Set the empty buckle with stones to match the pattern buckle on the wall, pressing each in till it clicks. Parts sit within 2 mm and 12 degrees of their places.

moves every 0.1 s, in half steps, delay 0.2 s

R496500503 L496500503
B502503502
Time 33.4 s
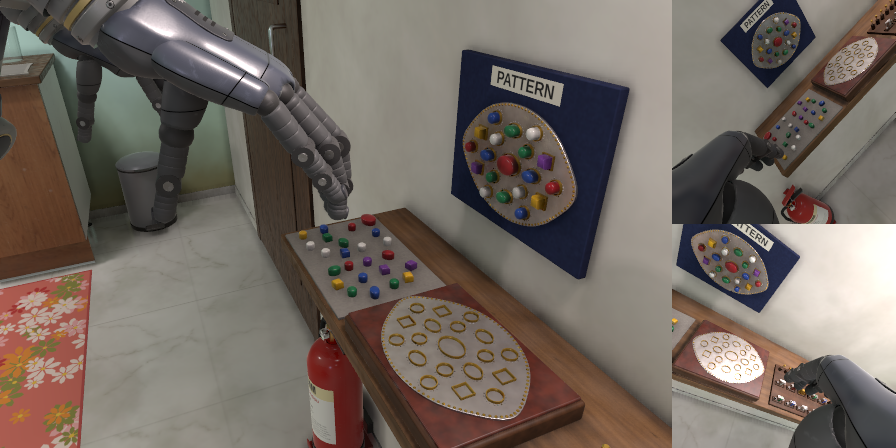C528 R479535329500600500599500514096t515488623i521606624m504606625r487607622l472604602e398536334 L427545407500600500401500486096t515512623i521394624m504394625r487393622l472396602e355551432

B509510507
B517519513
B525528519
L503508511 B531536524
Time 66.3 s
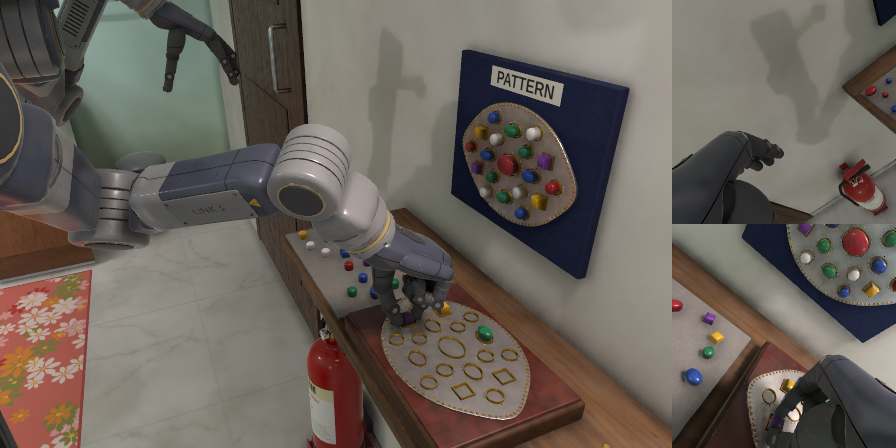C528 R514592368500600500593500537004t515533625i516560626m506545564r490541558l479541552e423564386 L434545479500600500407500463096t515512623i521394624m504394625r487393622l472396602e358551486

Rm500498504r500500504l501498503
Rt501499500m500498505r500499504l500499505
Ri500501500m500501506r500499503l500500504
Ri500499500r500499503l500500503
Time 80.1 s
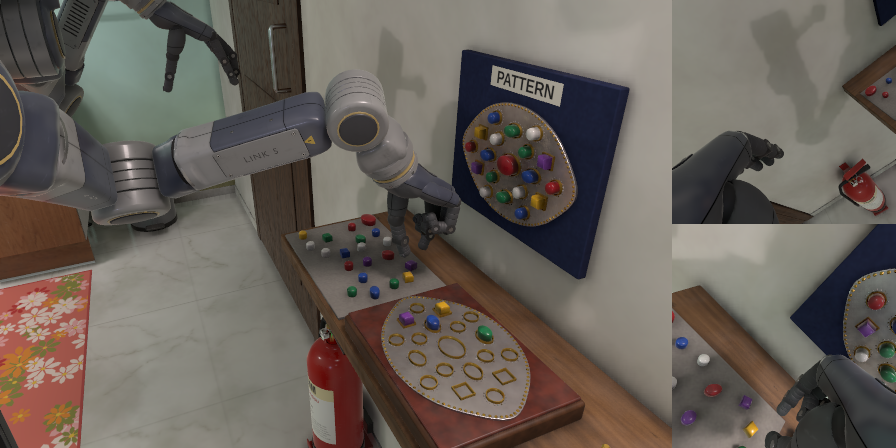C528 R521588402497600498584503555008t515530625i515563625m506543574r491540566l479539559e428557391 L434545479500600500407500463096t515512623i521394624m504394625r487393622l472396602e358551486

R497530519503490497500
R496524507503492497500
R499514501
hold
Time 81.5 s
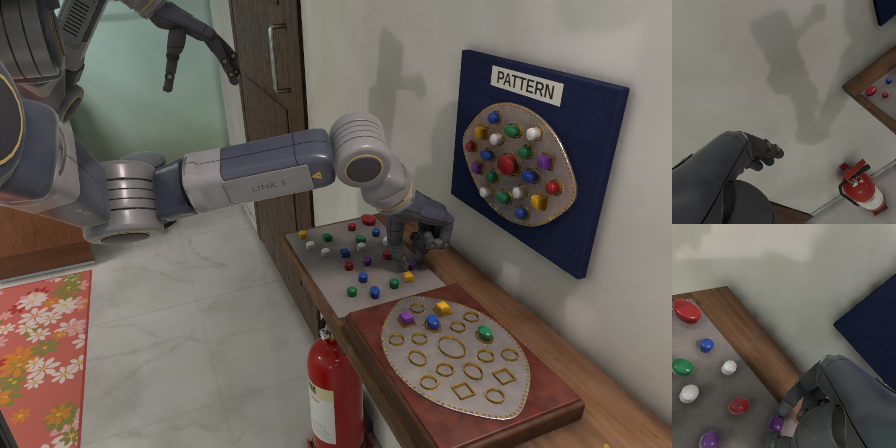C528 R521599409500600500578500563008t515530625i515563625m506543574r491540566l479539559e426562388 L434545479500600500407500463096t515512623i521394624m504394625r487393622l472396602e358551486

Rt500505500i501495500
Rt500505500
Rt500506500i501495500
Rt500503499i500498499
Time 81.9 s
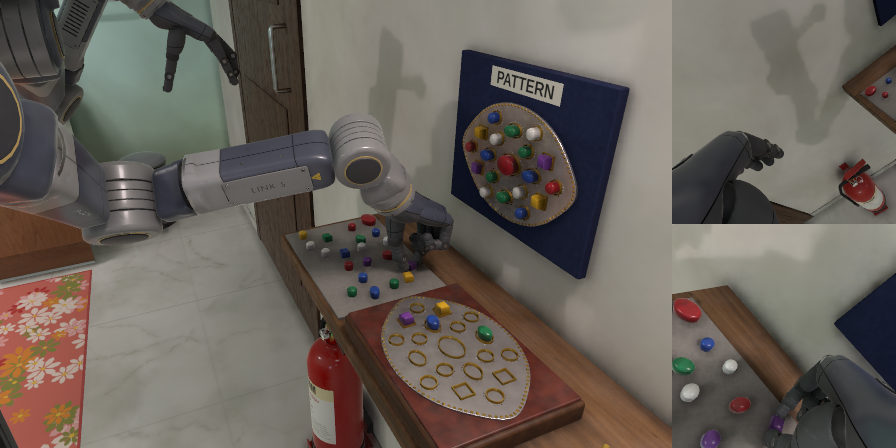C528 R521600409500600501578500563003t515533625i516560626m506543574r491540566l479539559e426563388 L434545479500600500407500463096t515512623i521394624m504394625r487393622l472396602e358551486

Rt501507498i501494498m500500498r499501498l500500499
R499500501t501508497i501493497m500500497r500500497l500500497
R497488500t501509497i501493498m500500497
R499474499499502499500m500500497r500500497
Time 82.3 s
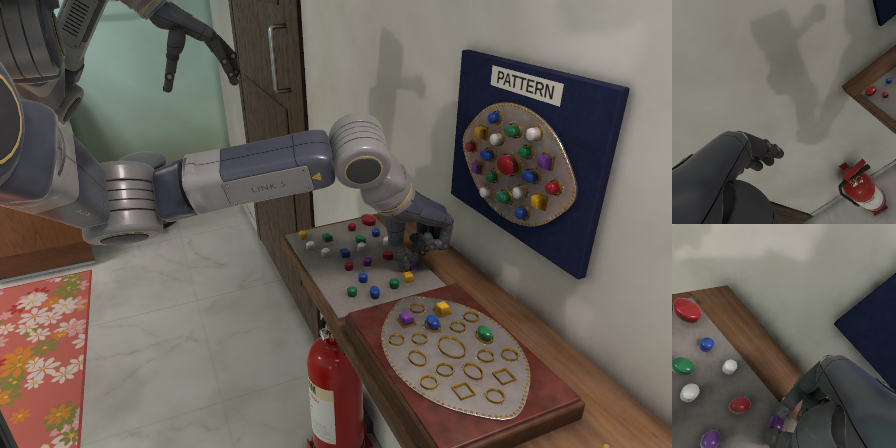C528 R521600409500600500578500563002t515534625i516558625m506544573r490540565l479539559e426562388 L434545479500600500407500463096t515512623i521394624m504394625r487393622l472396602e358551486

R501460487499506499500m500500497r500500497l501501498
R505454470500510500500i501492498m500500497r500500497l501501498
R511458446500510500500e528482511
R516468423500510500500t500507498m500500497r500501498l500500498e537486506
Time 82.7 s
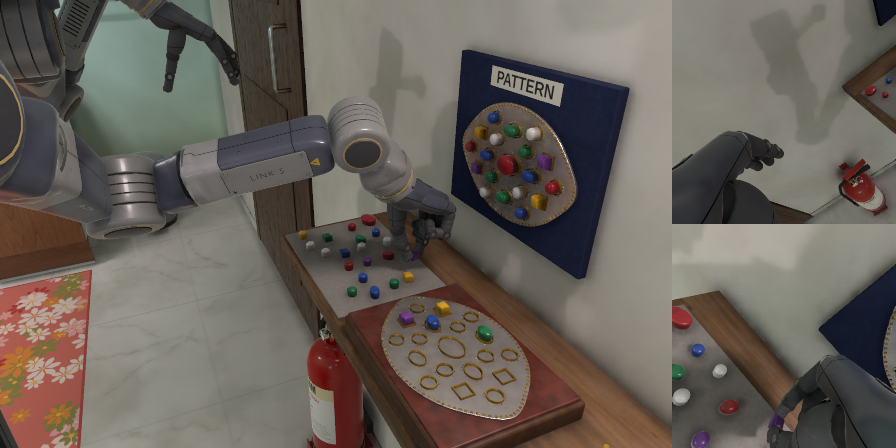C528 R522593407501600500580500560001t515535624i516559625m506544569r490540561l479540556e426561389 L434545479500600500407500463096t515512623i521394624m504394625r487393622l472396602e358551486

R519478410500510500500e544494499
R522484404500510500500e553496494
R521492401499510501500t501507498m500501498r499501499l500501499e557498490
R521496401499510501500e560500487
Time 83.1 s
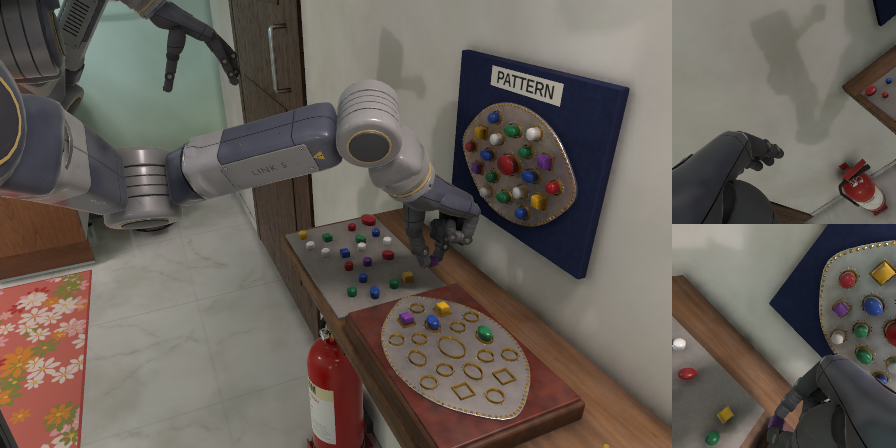C528 R526587389501600500584499554001t515535624i516559626m506544566r491540559l479540553e432559390 L434545479500600500407500464096t515512623i521394624m504394625r487393622l472396602e358551486

R523498402500510500500e563500484
R523500402500510500500r500501499e563500481
R522502407499510499500e562498475
R518504414499510499500e558498474
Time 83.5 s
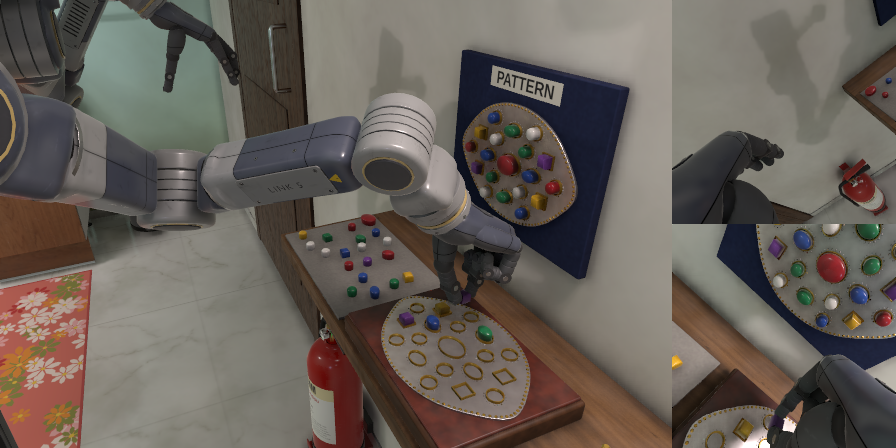C528 R531586370500600500588500548002t515535624i516558626m506545565r490541558l478541553e444559387 L434545479500600500407500463096t515512623i521394624m504394625r487393622l472396602e358551486

R513508428500510500500
R511510443500510500500
R507514466500508500500
R502516483499506499500
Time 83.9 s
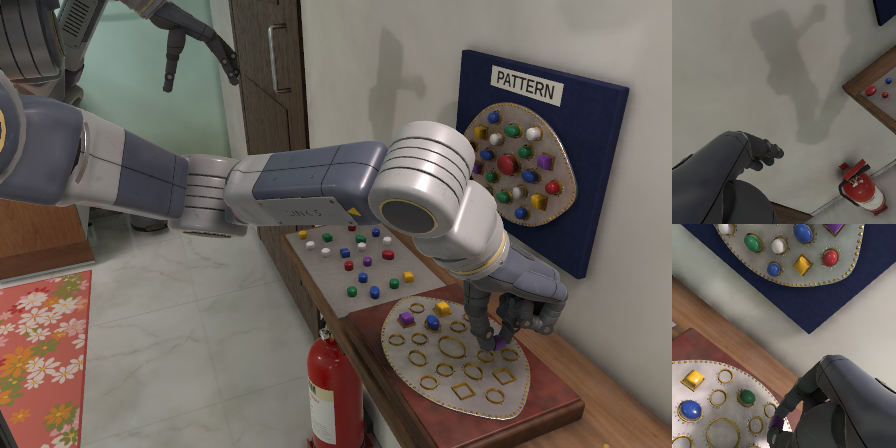C528 R536587349500600500592500540002t515535624i516558626m506545565r490542558l478541553e456559382 L434545479500600500407500463096t515512623i521394624m504394625r487393622l472396602e358551486

R498510493499504499500
R497502500
hold
hold
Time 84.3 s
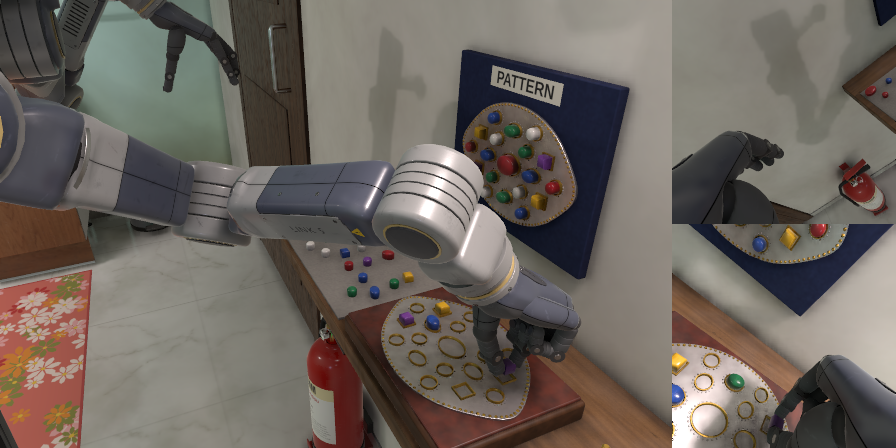C528 R537590345500600500593500537002t515535624i516558626m506545565r490542558l478541553e457560380 L434545479500600500407500463096t515512623i521394624m504394625r487393622l472396602e358551486

R499506501
R499510501500502500500
R497510500
R497508500t501505499i501494498
Rt500502500i500498500
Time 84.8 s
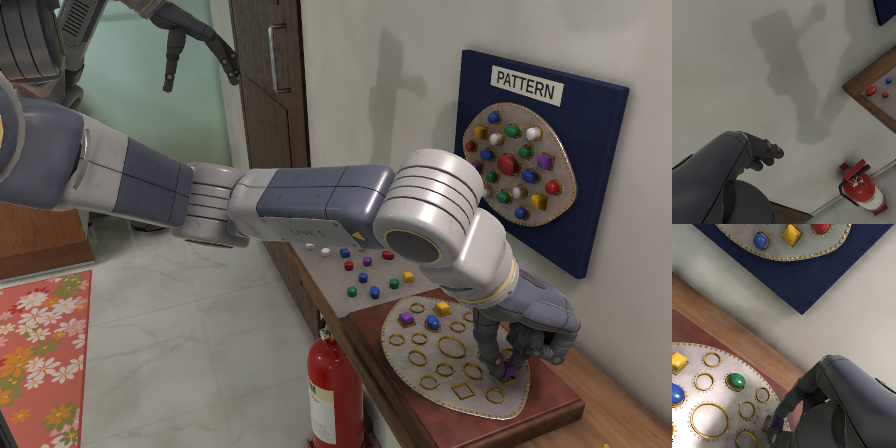C528 R537591345500600500593500536002t515535624i516558626m506545565r490542558l478541553e457561380 L434545479500600500407500463096t515512623i521394624m504394625r487393622l472396602e358551486

Rt500499500i500501500
Rt500499500i500503500
Rt500497500i500504500
Ri499504500
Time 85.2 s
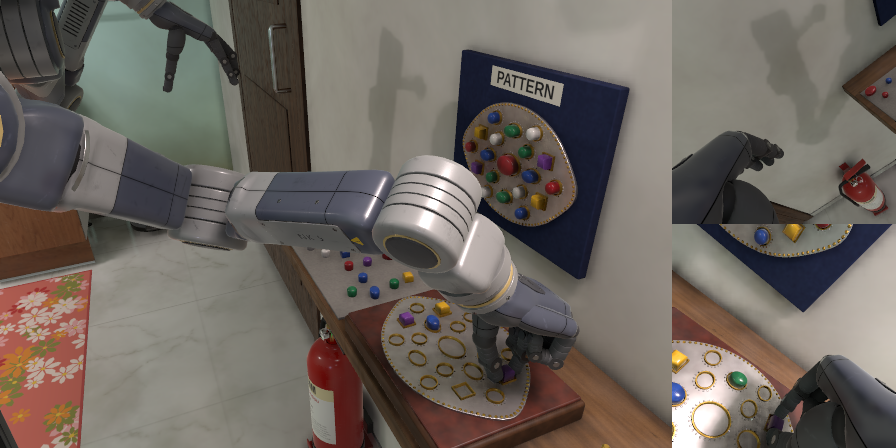C528 R537592345500600500593500536003t515533625i516559626m506545565r490542558l478541553e456561380 L434545479500600500407500463096t515512623i521394624m504394625r487393622l472396602e358551486

hold
Rm500499503r500499503l500499502
Rm500499504r500499504
Rm500500503l501497503
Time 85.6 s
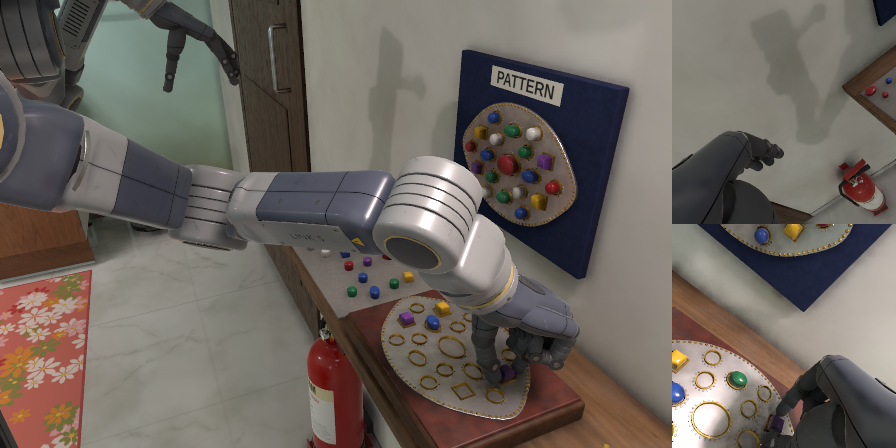C528 R537592345500600500593500536008t515531625i515563626m506545565r490542558l478541553e456561380 L434545479500600500407500464096t515512623i521394624m504394625r487393622l472396602e358551486

Rm500498504l501498503
Rm500498504r500500502
Rm500499504r500500502l500500502
Rr500500502
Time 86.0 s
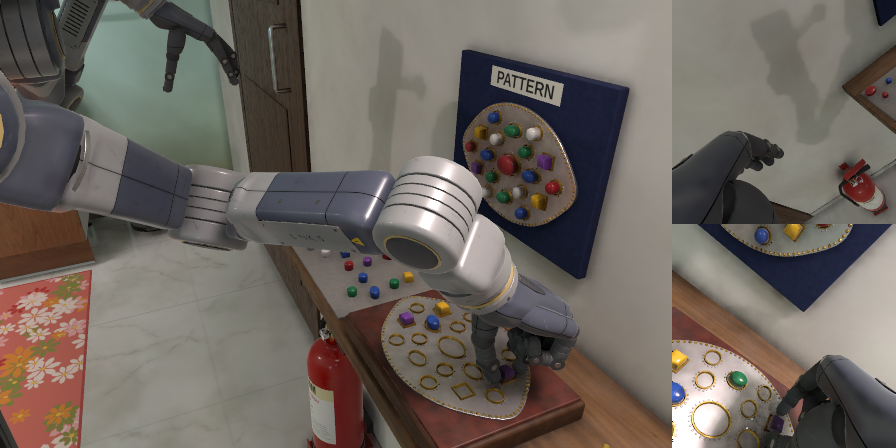C528 R537592345500600500593500536008t515531625i515564626m507544568r490541561l479539555e456561380 L434545479500600500407500463096t515512623i521394624m504394625r487393622l472396602e358551486

Rr500500502l500500502
R496498502m500501502r500500502
R496488502l500501501
R494478500l500501501
R487476496497500506500
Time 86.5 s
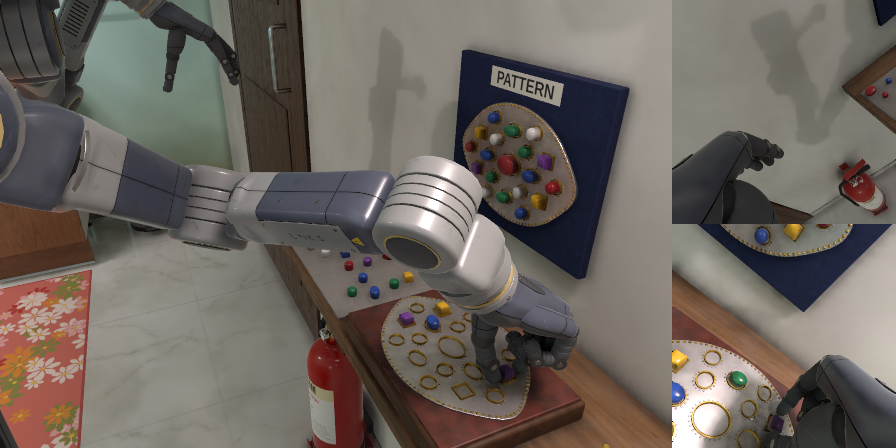C528 R537592345500600500593500536007t515531625i515564626m507543573r490541565l479538559e456561380 L434545479500600500407500463096t515512623i521394624m504394625r487393622l472396602e358551486

R481482494495500512500r500499501e517482502
R483492495495500512500
R489498498498500509500
R493504499
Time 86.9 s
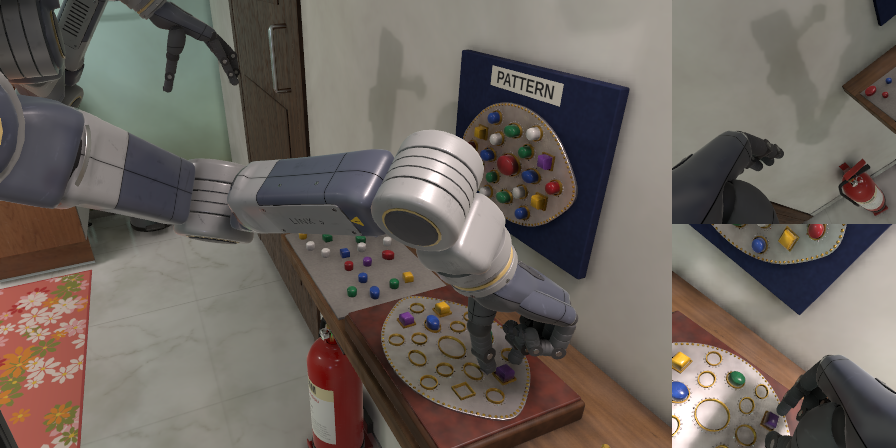C528 R534588344496600498593505536008t515531625i515564626m507543574r490541566l478539560e458559381 L434545479500600500407500463096t515512623i521394624m504394625r487393622l472396602e358551486

R496508502
R497514500
R497518500
R496524499i500501500
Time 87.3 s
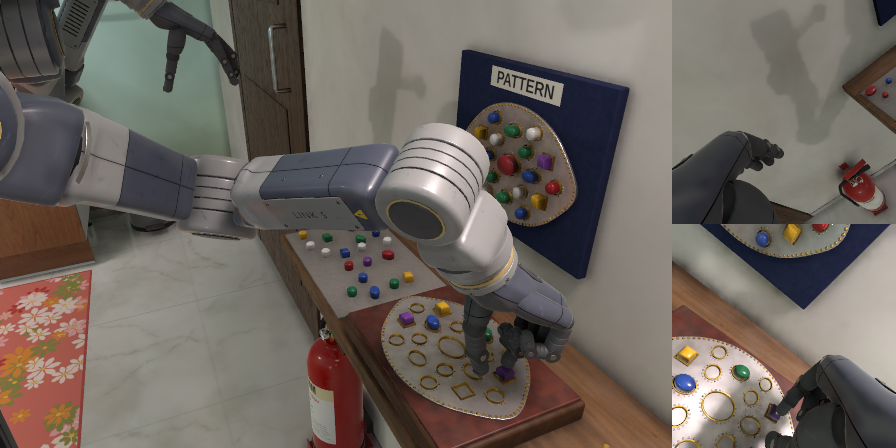C528 R533589344492600497593509536008t515531625i515564626m507543574r490540566l478539560e459558381 L434545479500600500407500463096t515512623i521394624m504394625r487393622l472396602e358551486

R496530496
R494536497i499503501
R493538496i499505502
Ri499507503
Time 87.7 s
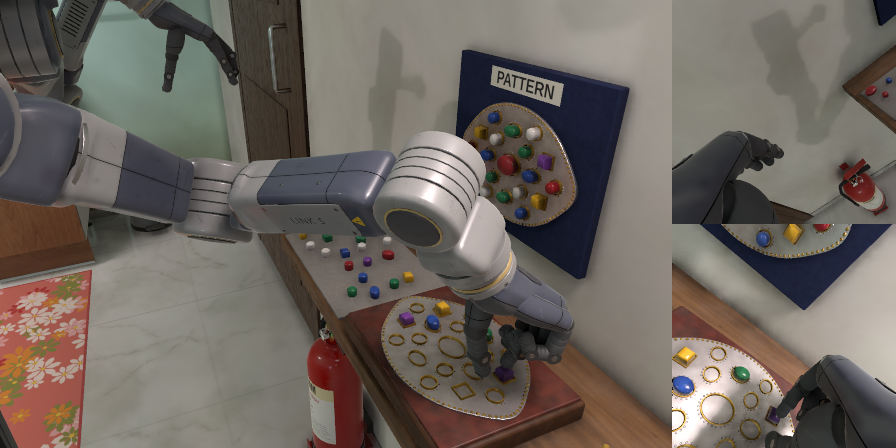C528 R534590344494600498593506536006t515531625i516560624m507543574r490540566l478539560e458559380 L433545479500600500407500463096t515512623i521394624m504394625r487393622l472396602e358551486

Ri498509503
Ri498511503
Ri498512504
R488532495i498513504
R487512496i498514504
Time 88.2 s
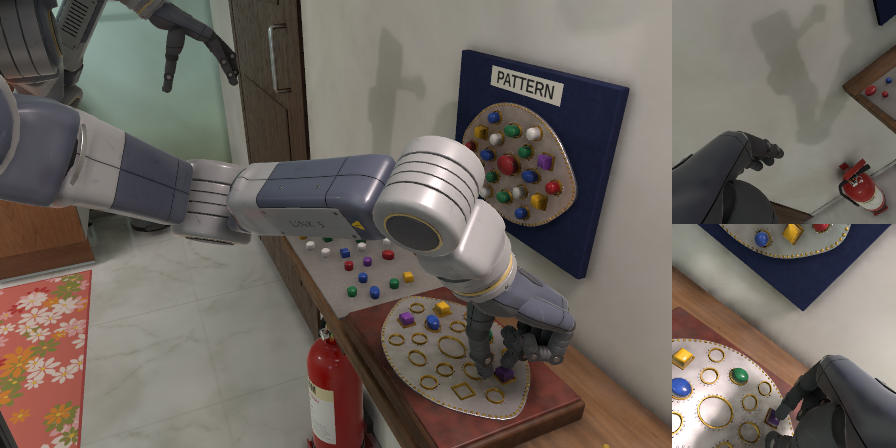C528 R534590344496600498593505536005t515531625i516558623m507543574r490540566l478539560e458560380 L433545479500600500407500463096t515512623i521394624m504394625r487393622l472396602e358551486

R487494499t500499500i498515504
R484486512i498513503e498490511
R477480528499498501500i499506501e484490518
R463482547499494499500i500494498e463498520
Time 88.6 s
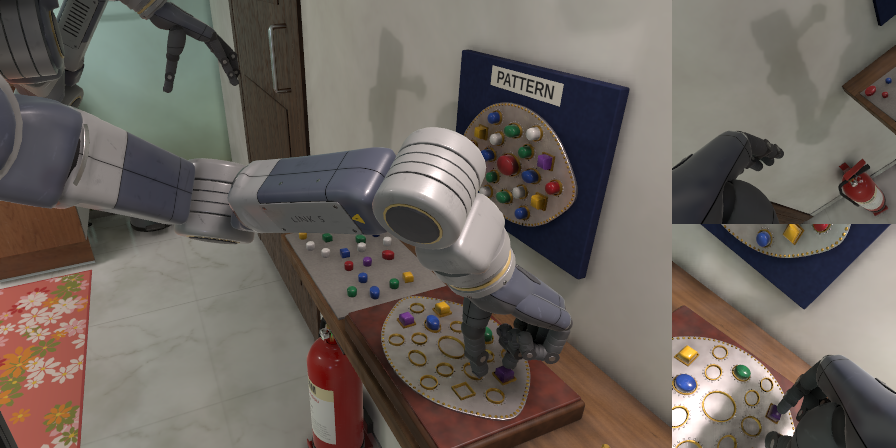C528 R533589344492600497593508535011t515530625i514570627m507543574r490540566l478539560e458559380 L434545479500600500407500464096t515512623i521394624m504394625r487393622l472396602e358551486

R454488561500494497500i501492498e443506522
R446496570503494497500i501493498e429510522
R442498577503492497500e419510519
R439500583501492499500e413510513
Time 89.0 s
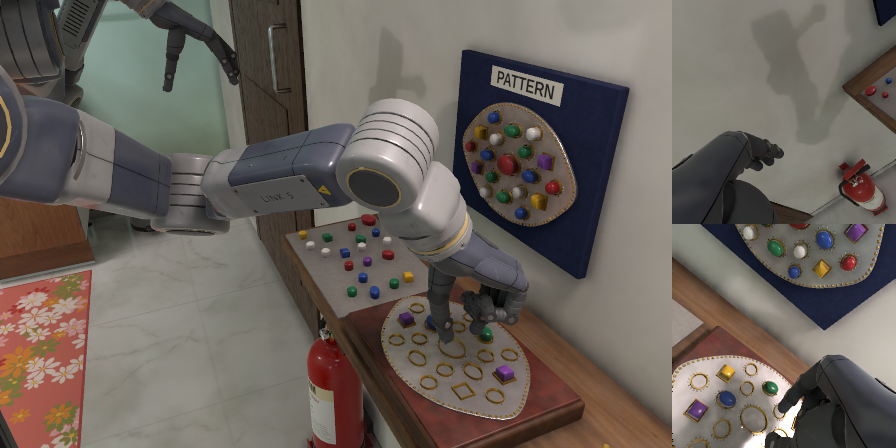C528 R525586355494600497592507539010t515530625i515566626m507543574r490540566l478539560e449559385 L434545479500600500407500463096t515512623i521394624m504394625r487393622l472396602e358551486

R439502583501494499500e413510508
R439504583501494499500e414508501
R441506581501494499500e416508492
R445512577501492496500e421508486
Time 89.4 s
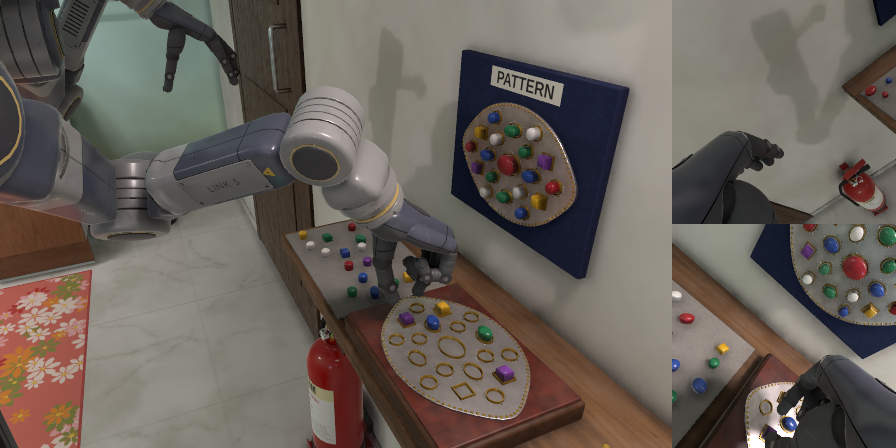C528 R514586371496600498590504543009t515530625i515564625m507543574r490540566l478539560e429562388 L434545479500600500407500463096t515512623i521394624m504394625r487393622l472396602e358551486

R449518569501492496500
R458526556501494499500
R470532540501494499500
R481530521501494499500
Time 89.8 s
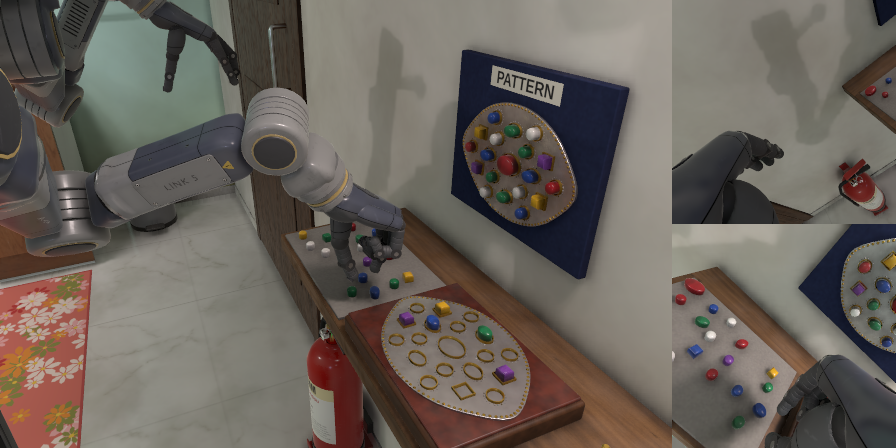C528 R501589389499600499587502549009t515530625i515564625m507543574r490540566l478539560e410564385 L434545479500600500407500464096t515512623i521394624m504394625r487393622l472396602e358551486

R492524506501496499500
R499514501501498499500
hold
hold
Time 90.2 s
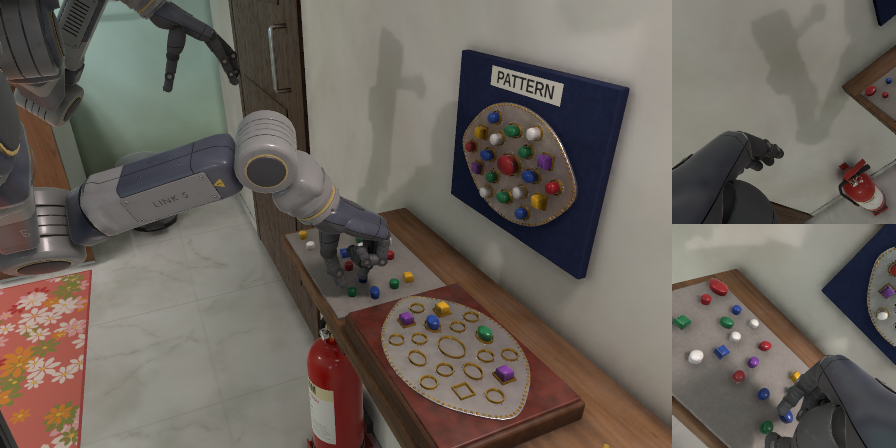C528 R498595393500600500586500551009t515530625i515564625m507543574r490540566l478539560e404567380 L434545479500600500407500464096t515512623i521394624m504394625r487393622l472396602e358551486

hold
R496512502
R494524500
R494522500
R496516502
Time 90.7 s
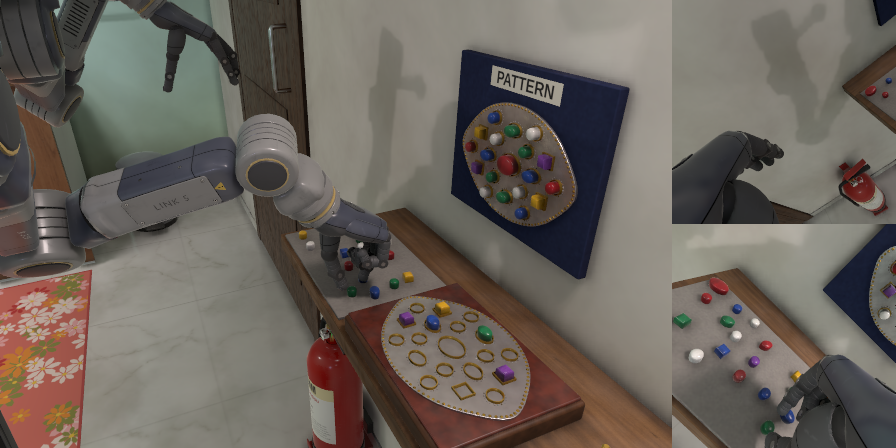C528 R498595393500600500586500552009t515530625i515564625m507543574r490540566l478539560e403568379 L434545479500600500407500463096t515512623i521394624m504394625r487393622l472396602e358551486

hold
hold
Rt500506500i500495500
hold
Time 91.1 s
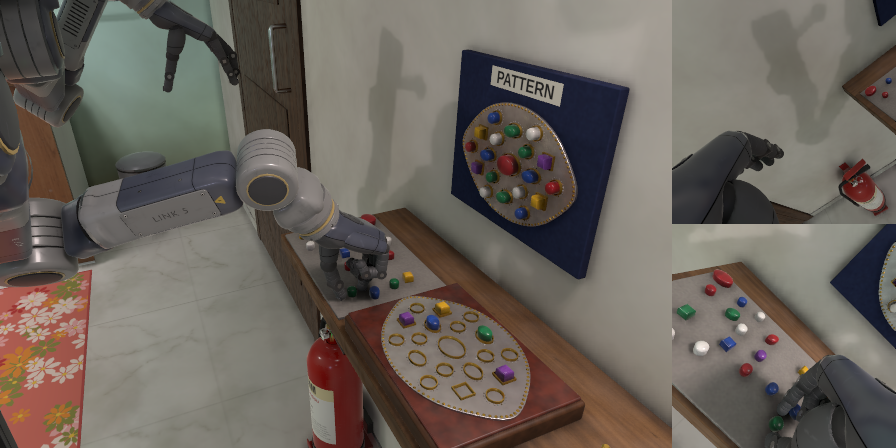C528 R498600393500600500586500552009t515530625i515564625m507543574r490540566l478539560e402569377 L434545479500600500407500463096t515512623i521394624m504394625r487393622l472396602e358551486

Rt501507499i501495500
Rt500503499i500498500
Rt501507498i501495499m500500499r500500499l501500499
Rt501509498i501493498m500500497r500500497l501500497
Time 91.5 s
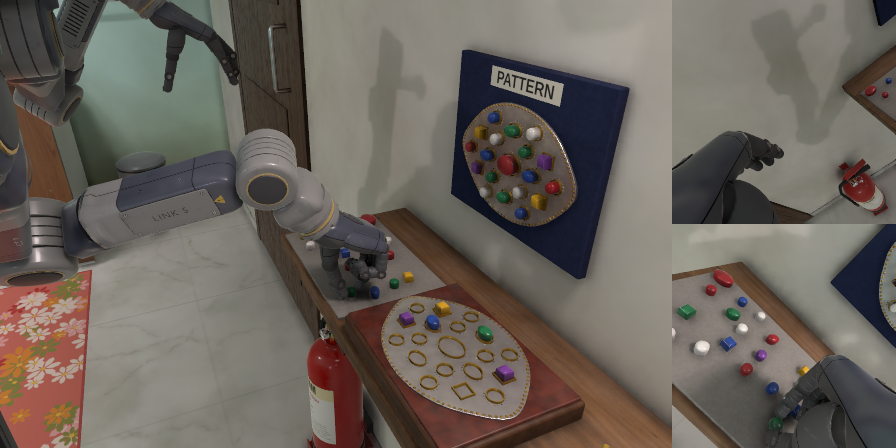C528 R498599393500600500586500552003t515533625i516560626m507543574r490540566l478539560e402569377 L434545479500600500407500463096t515512623i521394624m504394625r487393622l472396602e358551486

R497496500
R497484500500504500500i501493498m500500497r500500497e507486517
R500468497500510500500m500500497r500500497l500500498
R504454490500516500500m500500497r500500497l500500498
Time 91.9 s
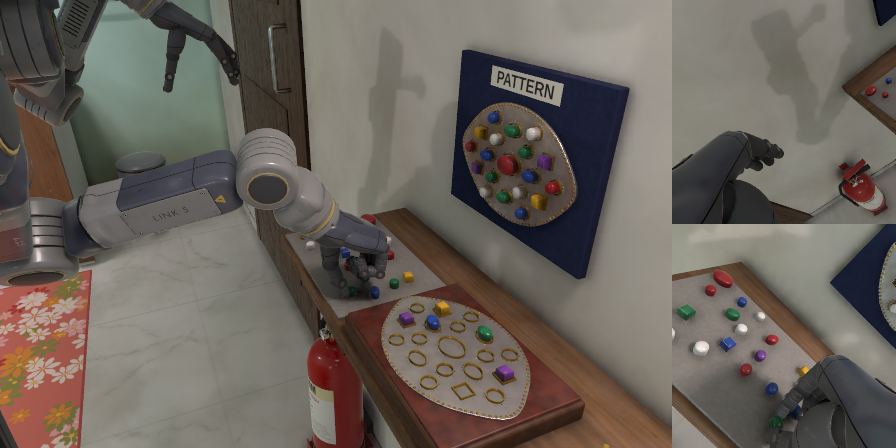C528 R498599393500600500586500551001t515535625i516559626m507544572r490540564l479539557e402569377 L434545479500600500407500463096t515512623i521394624m504394625r487393622l472396602e358551486

R514452472500522500500
R527458452500524500500m500500497r500501497l501501498
R537468434500524500500e554484530
R541480424499522499500e561488525
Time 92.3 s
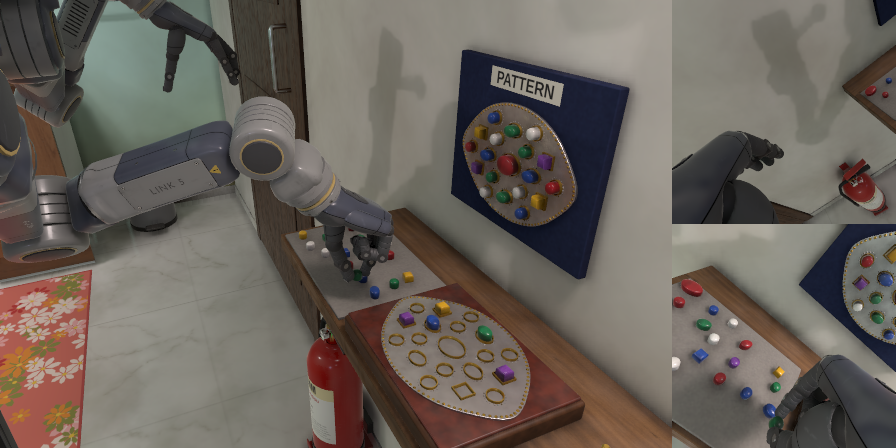C528 R501589388500600500592500539001t515535625i516559626m507544569r490540561l479539555e404564382 L434545479500600500407500463096t515512623i521394624m504394625r487393622l472396602e358551486

R541492421499522499500m500501498r499501499l500501499e565494518
R540500426500522500500e566498510
R536506436500524500500e557498505
R528510447499524499500t500507498m500500499r500501499l500500499e540500501
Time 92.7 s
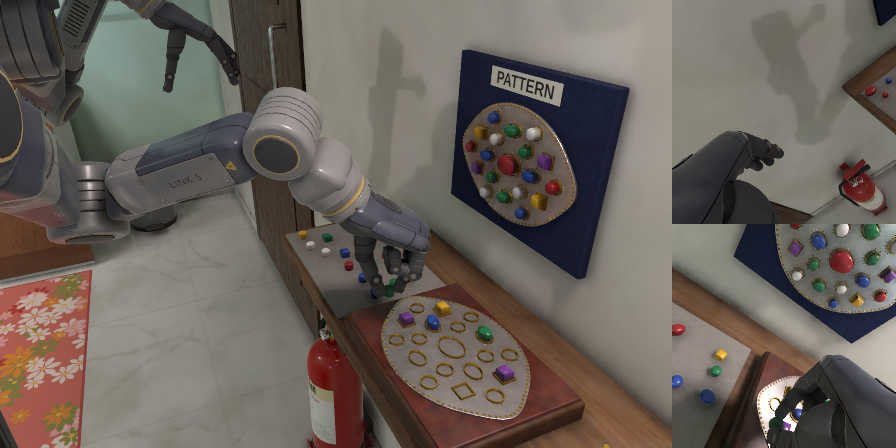C528 R509586374500600500597500525002t515535625i516559626m507544566r490541559l479541553e416562387 L434545479500600500407500464096t515512623i521394624m504394625r487393622l472396602e358551486

R519514464499520499500e524502500
R509518481499516499500
R501514493499512499500
R499506499
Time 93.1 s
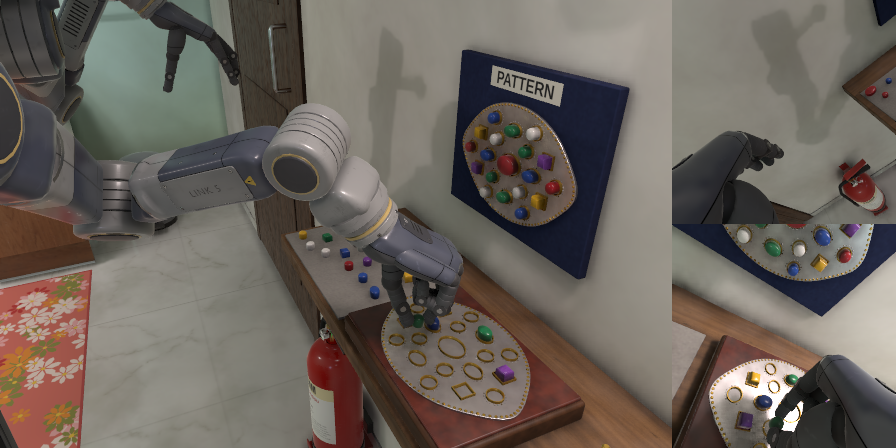C528 R517589361500600500600500506002t515535625i516559626m507545565r490542558l478541552e424562388 L434545479500600500407500464096t515512623i521394624m504394625r487393622l472396602e358551486

R497502500
hold
hold
R496504502
R496510502
